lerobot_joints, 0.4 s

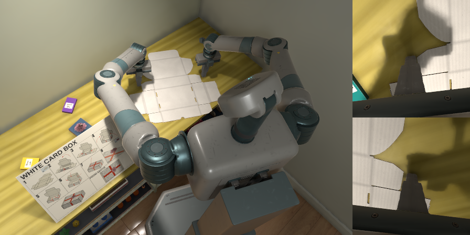R joints 76 26 -108 64 89 -62 40, 710 -230 21, 0 0 -100, 1 -100 0, 0. L joints 73 16 -101 54 85 -67 36, 736 146 22, 1 0 -100, -8 -100 0, 0. Torso joints 848. Base. Camera -229 350 1367, 45 -22 -86, -30 -95 8
{"right_j1.pos": 76.3, "right_j2.pos": 25.9, "right_j3.pos": -108.4, "right_j4.pos": 64.1, "right_j5.pos": 88.8, "right_j6.pos": -62.3, "right_j7.pos": 40.0, "right_grip.pos": 0, "left_j1.pos": 73.0, "left_j2.pos": 15.9, "left_j3.pos": -101.2, "left_j4.pos": 54.2, "left_j5.pos": 84.8, "left_j6.pos": -67.0, "left_j7.pos": 36.4, "left_grip.pos": 0, "t1.pos": 848.3, "forward.pos": 0.0, "left.pos": 0.0, "turn_left.pos": 0.0}

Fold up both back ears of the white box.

{"right_j1.pos": 75.1, "right_j2.pos": 26.1, "right_j3.pos": -108.5, "right_j4.pos": 64.8, "right_j5.pos": 87.8, "right_j6.pos": -61.6, "right_j7.pos": 40.6, "right_grip.pos": 0, "left_j1.pos": 71.8, "left_j2.pos": 17.6, "left_j3.pos": -101.3, "left_j4.pos": 57.0, "left_j5.pos": 83.8, "left_j6.pos": -66.1, "left_j7.pos": 35.5, "left_grip.pos": 0, "t1.pos": 848.3, "forward.pos": 0.0, "left.pos": 0.0, "turn_left.pos": 0.0}
